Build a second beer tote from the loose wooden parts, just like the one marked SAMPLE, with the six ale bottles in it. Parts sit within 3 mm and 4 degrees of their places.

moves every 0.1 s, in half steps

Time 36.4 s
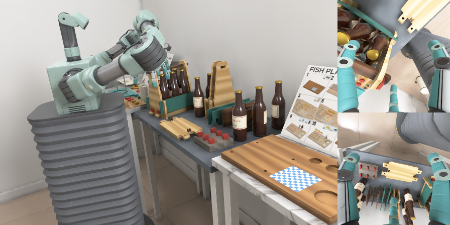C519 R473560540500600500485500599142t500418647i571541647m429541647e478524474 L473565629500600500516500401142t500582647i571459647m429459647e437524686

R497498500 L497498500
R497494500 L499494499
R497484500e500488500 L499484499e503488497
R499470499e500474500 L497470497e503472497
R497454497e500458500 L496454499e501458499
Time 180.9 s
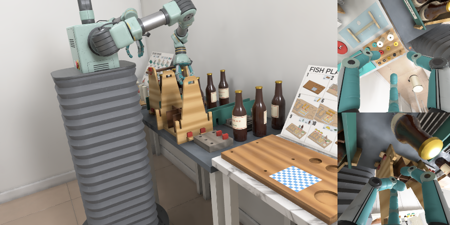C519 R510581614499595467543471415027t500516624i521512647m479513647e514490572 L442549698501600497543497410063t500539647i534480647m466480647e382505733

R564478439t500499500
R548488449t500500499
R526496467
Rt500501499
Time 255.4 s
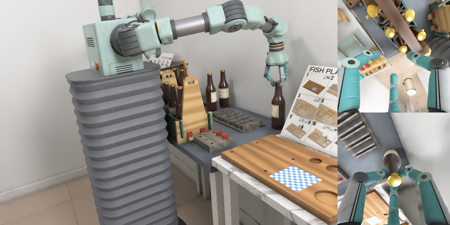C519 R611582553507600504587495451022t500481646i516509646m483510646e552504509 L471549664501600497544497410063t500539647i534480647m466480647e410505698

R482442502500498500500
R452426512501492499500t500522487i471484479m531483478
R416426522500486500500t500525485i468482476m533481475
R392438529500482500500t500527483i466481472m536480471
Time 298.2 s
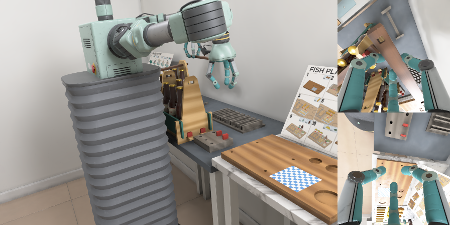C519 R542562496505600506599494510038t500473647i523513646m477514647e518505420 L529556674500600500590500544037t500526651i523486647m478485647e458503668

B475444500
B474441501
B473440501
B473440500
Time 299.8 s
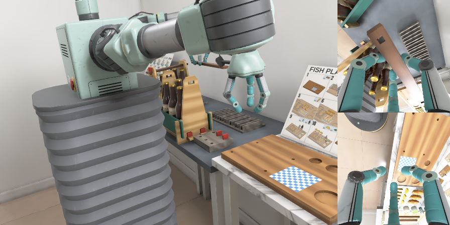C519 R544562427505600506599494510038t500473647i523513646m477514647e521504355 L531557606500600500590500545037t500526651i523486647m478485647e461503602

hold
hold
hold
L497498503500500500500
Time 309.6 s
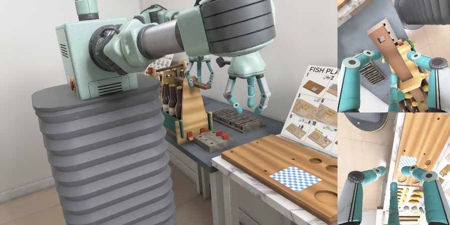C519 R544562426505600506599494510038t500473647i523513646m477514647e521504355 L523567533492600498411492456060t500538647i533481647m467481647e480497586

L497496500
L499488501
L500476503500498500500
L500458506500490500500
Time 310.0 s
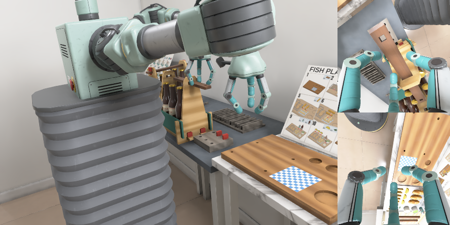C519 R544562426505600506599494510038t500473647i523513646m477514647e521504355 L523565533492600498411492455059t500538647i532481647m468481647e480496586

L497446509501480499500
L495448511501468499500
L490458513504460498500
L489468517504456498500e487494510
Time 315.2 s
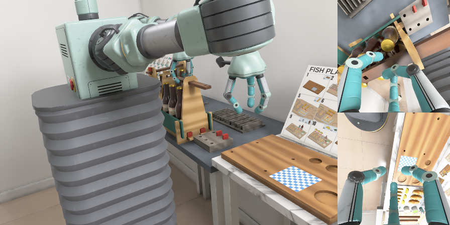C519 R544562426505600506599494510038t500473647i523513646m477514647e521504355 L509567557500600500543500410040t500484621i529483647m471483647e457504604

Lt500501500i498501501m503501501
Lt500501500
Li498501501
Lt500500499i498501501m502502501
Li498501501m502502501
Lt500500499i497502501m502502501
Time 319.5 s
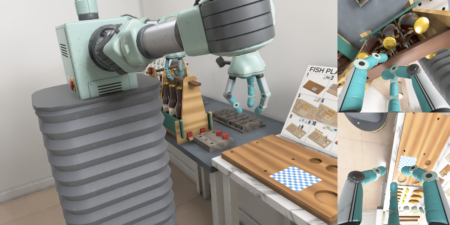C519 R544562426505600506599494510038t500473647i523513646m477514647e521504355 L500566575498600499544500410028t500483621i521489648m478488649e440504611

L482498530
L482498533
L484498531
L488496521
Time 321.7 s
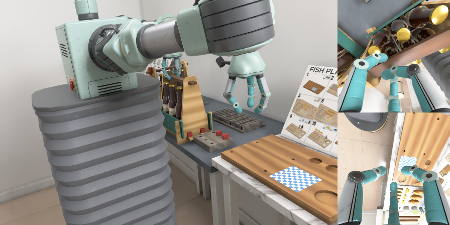C519 R544562426505600506599494510038t500473647i523513646m477514647e521504355 L497566582498600499544500410028t500483621i521489648m479488649e434504612

hold
L497494500
hold
hold
L497498500
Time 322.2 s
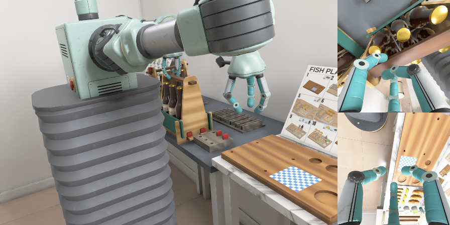C519 R544562426505600506599494510038t500473647i523513646m477514647e521504355 L497566582498600499544500410028t500483621i521489648m479488649e434504612

L497500500
hold
L497500500
hold
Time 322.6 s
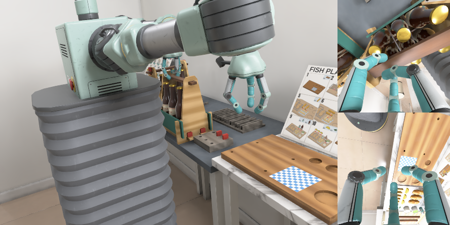C519 R544562426505600506599494510038t500473647i523513646m477514647e521504355 L497566582498600499544500410028t500483621i521489648m479488649e434504612

hold
hold
Lt500500499i503498500m497498500
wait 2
Lt500500501i503498500m497498500
Li502498499m498498499
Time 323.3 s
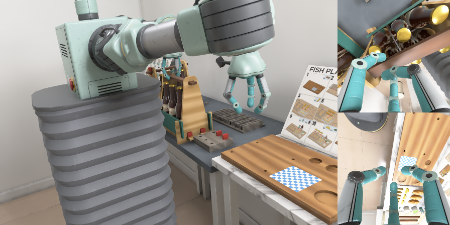C519 R544562426505600506599494510038t500473647i523513646m477514647e521504355 L497566582498600499544500410033t500483620i524487648m476486649e434504612

Li502498499m498498499
Lt500500499m498499499
Lm499500499
Li500500499m500500499
Lt500500499
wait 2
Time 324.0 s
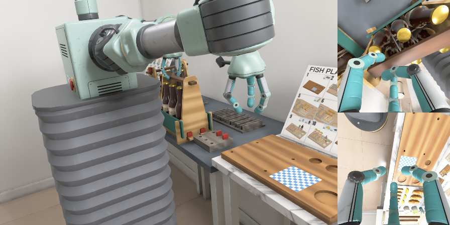C519 R544562426505600506599494510038t500473647i523513646m477514647e521504355 L497566582498600499544500410035t500483619i526485646m474485647e434504612

hold
R495504531500510500500t500501500m501499500 L499472499t500500503
R493510568500520503500i499500500 L496448502t500500501
R489518603500530503500 L488434521t500500499
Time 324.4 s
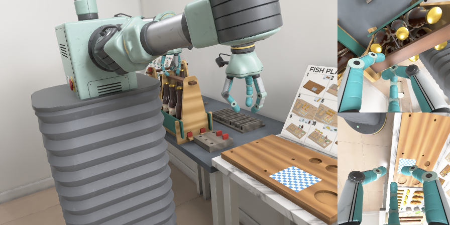C519 R544563433505600506600495503036t500474647i523513646m478513647e525501359 L497561582498600499544500410035t500483621i526485646m474485647e434502612

R487520621500536503500 L476440546t500500499
R483522630500538503500 L461458576
R482520632502538504500 L447478596
R482522632502536504500e572490644 L440496606
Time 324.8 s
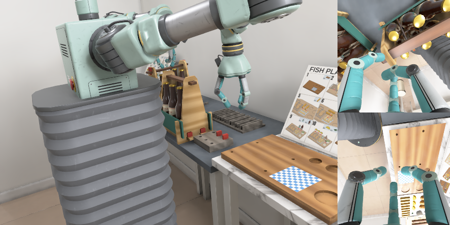C519 R542567457504600504598497479036t500474647i522513646m478513647e542494382 L490554597498600498544499410035t500483620i526485646m474485647e424499613

R483524628503536503500 L440504606t500500501
R484530626501536501500 L450506590500500500500
R487536623501538501500 L463504570t500500501
R490544620500538503500 L480502539t500500501
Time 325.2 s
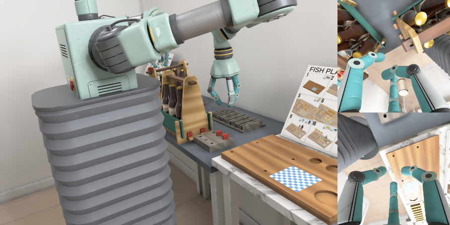C519 R539574480503600503590498457036t500474647i522513646m478513647e552496409 L482556613499600498544499410036t500483621i526485646m474485647e412501614

R493552618500538503500 L490500516t500500502
R492558612501536501500
R492562609501536501500
R492568606501536501500 Lt500500498
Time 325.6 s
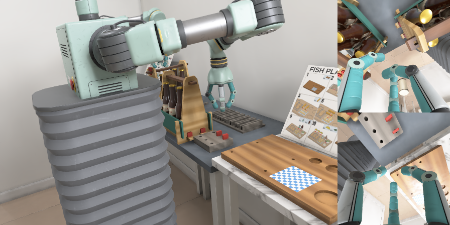C519 R539583499502600502580499440036t500474647i522513646m478513647e555504433 L481556614498600498544499410035t500483623i526485646m474485647e411502614

R495574603501536501500 Lt500500497
R496580599501536501500
R498584595501536501500
R498588592500538500500
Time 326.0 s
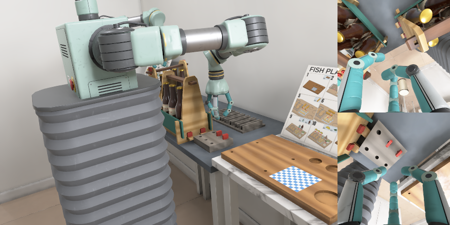C519 R538600520500600501561500421036t500474647i522513646m478513647e552517452 L481556614498600498544499410035t500483620i526485646m474485647e411502614

R499586588500536500500
R499576576500532500500
R498560559500526500500 Lt500500501
R499536533500516500500
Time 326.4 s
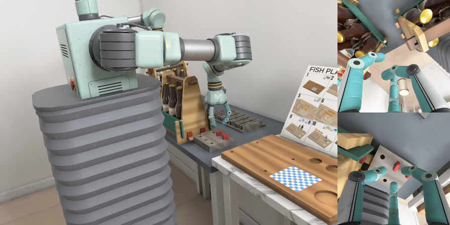C519 R538614534500600499545500411036t500474647i522513646m478513647e545529467 L481556614498600498544499410036t500483620i526485646m474485647e411502614

R500514511 Lt500500501
Lt500500501
Lt500500502
hold
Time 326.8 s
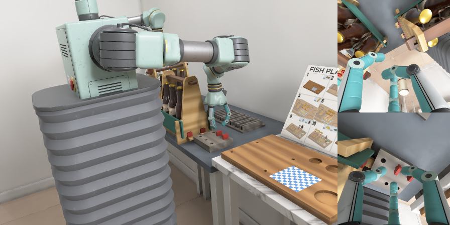C519 R538615535500600499544500410036t500474647i522513646m478513647e544531469 L481556614498600498544499410036t500483622i526485646m474485647e411502614

Lt500501502
Lt500500501
R500498497 L500498497t500500498
L501496496t500499497
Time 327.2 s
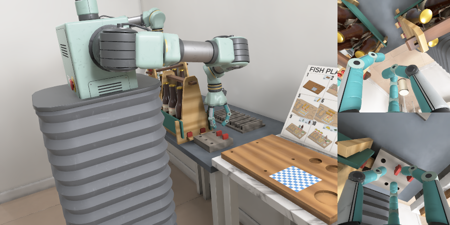C519 R538615535500600500544500410036t500474647i522513646m478513647e544531469 L481556614498600498544499410035t500483622i526485646m474485647e411502614

hold
L500496494t500500498
Lt500500499
hold
hold
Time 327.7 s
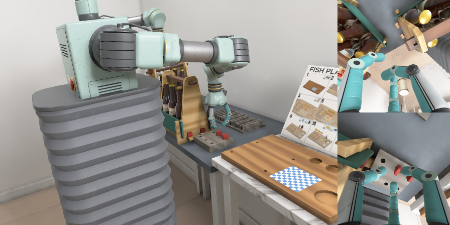C519 R538615535500600500544500410036t500474647i522513646m478513647e544531469 L482556614498600498544499410036t500482620i526485646m474485647e412502614

Rt500515500i502501500m498502500 Lt500500501
Rt500524491
Rt500525489m498501500 Lt500500501
Rt500524486 Lt500501502
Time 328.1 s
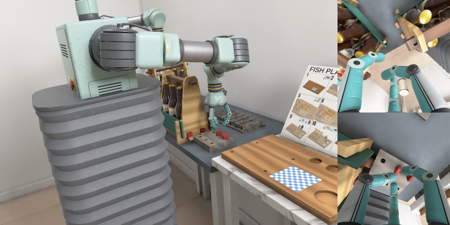C519 R538615535500600500544500410022t500499638i524514646m476514647e544531469 L482556614498600498544499410036t500482621i526485646m474485647e412502614

Rt500519488
Rt500514491 Lt500501502
Rt500507495 Lt500500502
Lt500500501
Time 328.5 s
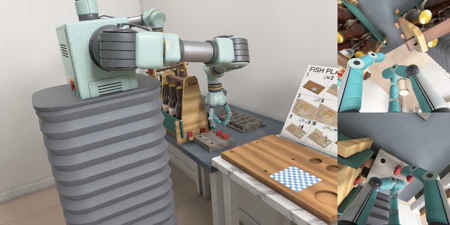C519 R538615535500600500544500410032t500516628i524514646m476514647e544531469 L482556614498600498544499410035t500483624i526485646m474485647e412502614

Rt500501497 Lt500499498
Rt500501497 Lt500499497
Rt500500497
Rt500500497 Lt500500498
Rt500501497
R498500496t500498500
R498512496t500499500
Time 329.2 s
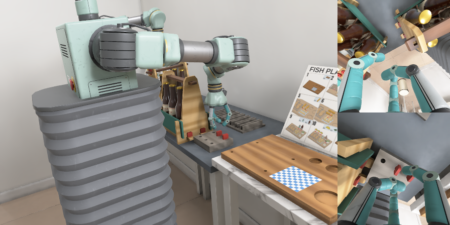C519 R538615535500600500544500410032t500517623i524514646m476514647e544531469 L482556614498600498544499410036t500482620i526485646m474485647e412502614

R498526496501498499500t500499500 Lt500500501
R498530496
R498526496t500501499 Lt500500501
R498522496t500501498 Lt500501502
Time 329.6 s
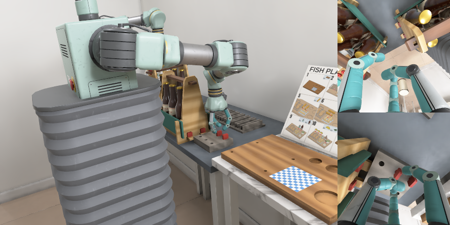C519 R538620535500600500544500410032t500516622i524514646m476514647e543535469 L482556614498600498544499410036t500482621i526485646m474485647e412502614

R498520496
Lt500501502
Rt500499500 Lt500500502
R499498499 Lt500500501
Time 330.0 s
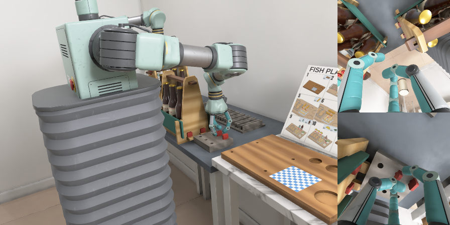C519 R538623535500600500544500410032t500516621i524514646m476514647e542537469 L482556614498600498544499410035t500483624i526485646m474485647e412502614

Lt500499498
Lt500499497
Rt500500499i498499500m502499500
Lt500500498
hold
Rt500501499i498499501m502499501
Rt500501498i498499500
Ri498499500m502499500 Lt500500501
Ri498498500m502499500
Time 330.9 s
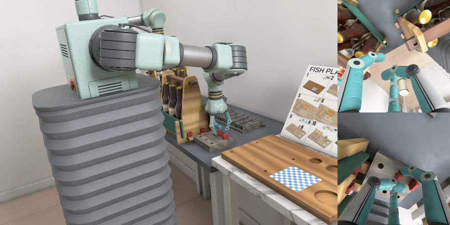C519 R538623535500600500544500410028t500517618i521513647m479512648e542537469 L482556614498600498544499410036t500483620i526485646m474485647e412502614

Lt500500501
Ri498499500m502499500 Lt500500501
Rt500500501i498499501 Lt500501502
Rm502499500
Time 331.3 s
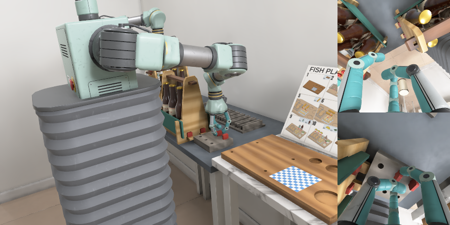C519 R538623535500600500544500410026t500517618i520511647m480512648e542537469 L482556614498600498544499410036t500482621i526485646m474485647e412502614

Rt500500502 Lt500501502
Rt500500502i498499500 Lt500500501
Rt500500502i497499500 Lt500499498
R498494496t500500503 Lt500499497
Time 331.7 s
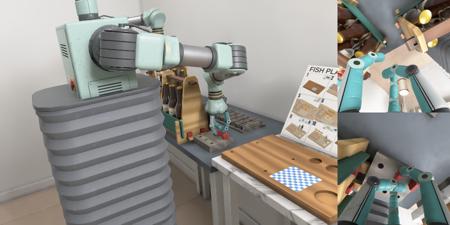C519 R538623535500600500544500410025t500517621i520511648m480511648e542537469 L482556614498600498544499410035t500483623i526485646m474485647e412502614

R498472496t500500503i497500500
R498446496t500500503
R497422497501500501500
R493410499
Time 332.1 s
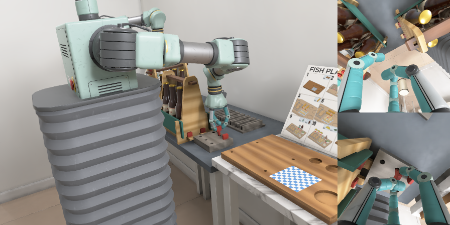C519 R538615535500600500544500410025t500517624i519511649m480511648e544531468 L482556614498600498544499410036t500482621i526485646m474485647e412502614

R486394500503500503500
R477382503506500503500
R475376503507500504500 Lt500500501
R472376503507502504500
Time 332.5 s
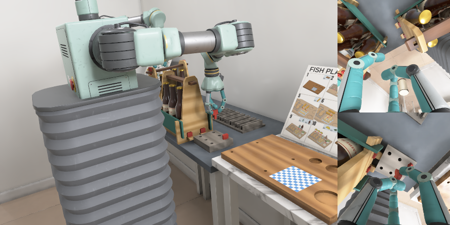C519 R535595536499600504544504410025t500517625i519511649m480511648e547518466 L482556614498600498544499410036t500482621i526485646m474485647e412502614

R470376505507502504500 Lt500500502
R468376505506500503500 Lt500501502
R465376505506500503500 Lt500501502
R463378506507500504500
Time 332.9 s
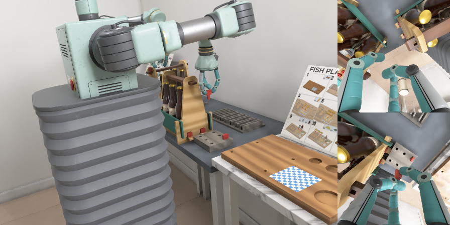C519 R530576537497600507544508410025t500517624i519511649m480511648e547505464 L482556614498600498544499410035t500483623i526485646m474485647e412502614

R458380509507500504500 Lt500500498
R452386512507500504500e483446512 Lt500499497
R442406522507500504500
R438436530 Lt500500498
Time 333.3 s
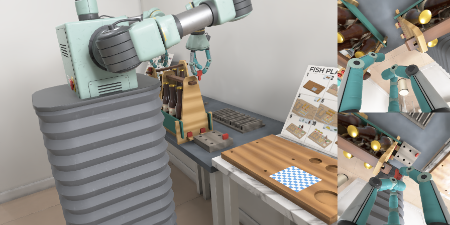C519 R521553540495599513543514411025t500517624i519511649m480511648e544494465 L482556614498600498544499410036t500483621i526485646m474485647e412501614

R453482529503500503500 Lt500500499
R472518520
R490528510
Lt500500501
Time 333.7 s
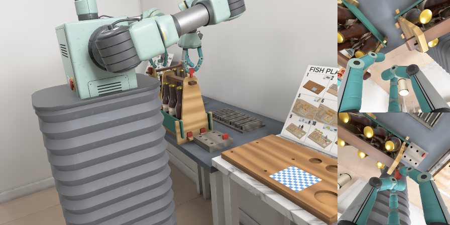C519 R515553545494599514543515411025t500517625i519511649m480511648e542495470 L481556614498600498544499410036t500483620i526485646m474485647e412501614

hold
Lt500500501
Lt500500501
Lt500500502
